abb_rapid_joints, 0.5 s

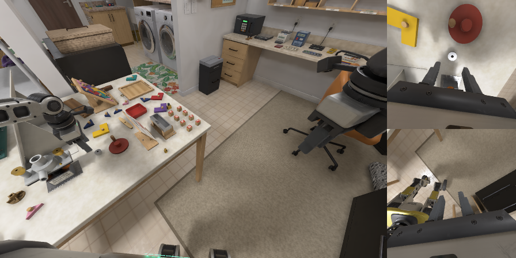R joints 124 68 -105 133 -69 94 40, 302 -239 310, 0 0 -100, 42 -91 0, 33. L joints 85 74 -109 84 91 -66 143, 411 478 85, 0 0 -100, -74 -67 0, 53. Torso joints 471. Base. Head 4 48. Camera 119 6 542, 67 5 -74, 7 -100 0
T_ROB_R: MoveAbsJ [123.9,67.6,-105.0,133.0,-69.4,93.6,39.5], vmax, fine, tool0;
T_ROB_R: g_MoveTo 33.0;
T_ROB_L: MoveAbsJ [85.3,74.1,-109.4,84.2,91.0,-66.2,142.5], vmax, fine, tool0;
T_ROB_L: g_MoveTo 53.0;
Set_torso [470.7];
Set_base [0.0,0.0,0.0];
Set_head [4.1,48.0];

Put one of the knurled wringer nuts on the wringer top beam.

T_ROB_L: MoveAbsJ [77.4,68.2,-110.0,77.7,92.3,-58.0,142.3], vmax, fine, tool0;
T_ROB_L: g_MoveTo 45.0;
Set_base [-0.1,0.0,0.0];
